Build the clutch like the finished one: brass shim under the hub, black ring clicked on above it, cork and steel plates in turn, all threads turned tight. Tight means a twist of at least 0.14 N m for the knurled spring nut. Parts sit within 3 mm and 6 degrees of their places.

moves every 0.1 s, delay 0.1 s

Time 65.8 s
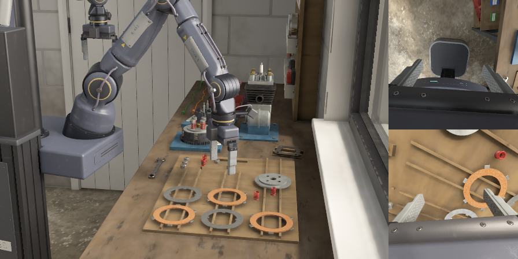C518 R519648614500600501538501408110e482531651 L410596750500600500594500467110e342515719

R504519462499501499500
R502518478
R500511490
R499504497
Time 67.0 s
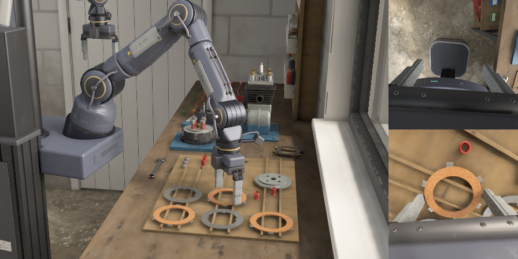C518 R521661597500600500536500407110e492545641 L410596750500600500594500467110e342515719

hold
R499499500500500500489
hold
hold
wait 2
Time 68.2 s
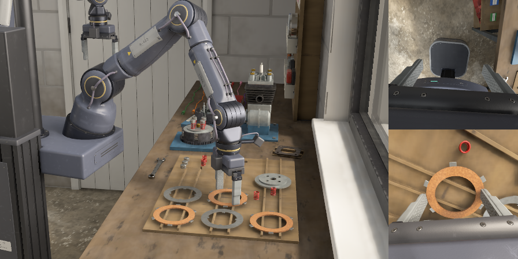C518 R521661597500600500536500407099e492545641 L410596750500600500594500467110e342515719

R499486498
R499495496
R500500496501501500500
hold
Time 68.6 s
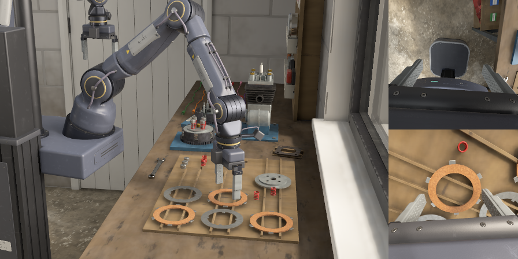C518 R521657596500600499536499407110e491542642 L410596750500600500594500467110e342515719

hold
hold
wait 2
R499504500
R499509500
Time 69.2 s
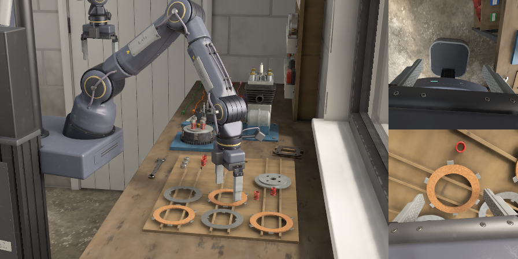C518 R522657596500600500535500407110e491543642 L410596750500600500594500467110e342515719

R499511500
R499509500
R499505500
hold
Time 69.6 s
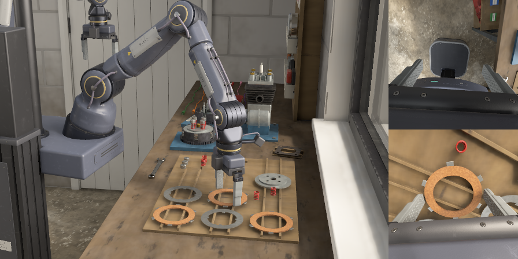C518 R522661596500600500535500406110e492545641 L410596750500600500594500467110e342515719

hold
R499499500500500500489
hold
hold
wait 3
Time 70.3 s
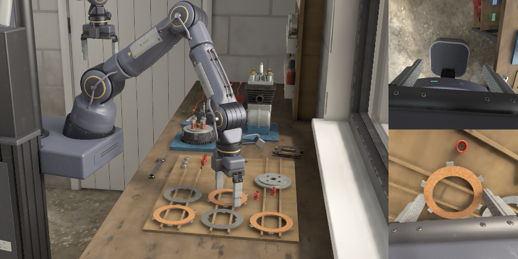C518 R522661596500600500535500406107e493546641 L410596750500600500594500467110e342515719

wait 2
R499494500500500500490
R499486502
R498474511
R496467522500501500500
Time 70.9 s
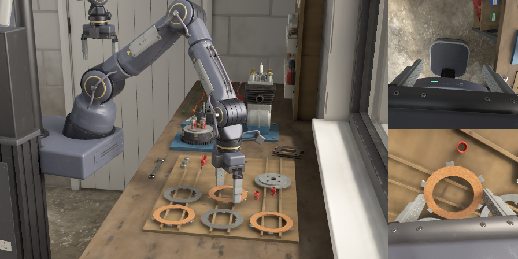C518 R522658597500600500535500406107e492544641 L410596750500600500594500467110e342515719

R494469536
R493477545500502500500
R492483552500502500500
R492486553500502500500
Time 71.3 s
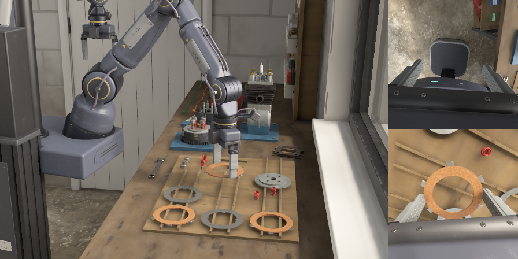C518 R519646613500600500533500406106e482532650 L410596750500600500594500467110e342515719

R492489554
R492491553501502501500
R492492554501502500500
R492493553500502500500
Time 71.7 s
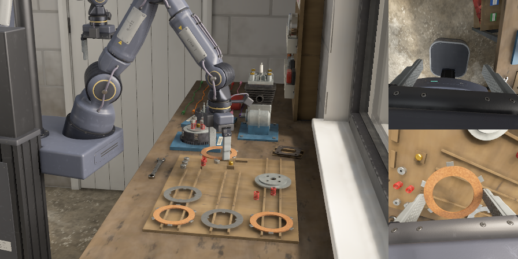C518 R516642636500600500531500405106e472524656 L410596750500600500594500467110e342515719

R491494555500502500500
R492496554500503500500
R492496553501503500500
R492496554501503500500
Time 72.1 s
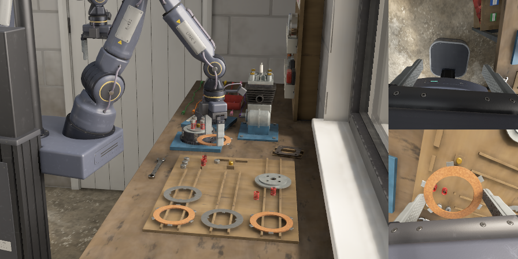C518 R513640659500600499528499404106e465520658 L410596750500600500594500467110e342515719

R491496555e498499513
R491497554500502500500
R492497554500502500500
R492497555501503500500
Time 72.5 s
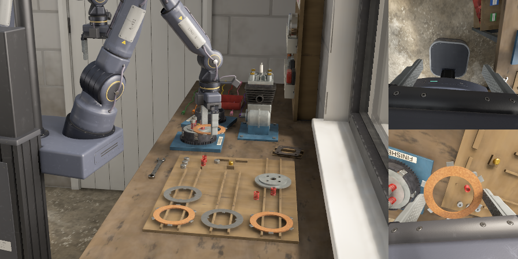C518 R510639682500600499525499403106e464519663 L411596750500600500594500467110e342515719

R491497554
R491497554501502500500
R492497553500502500500
R492497554500503500500
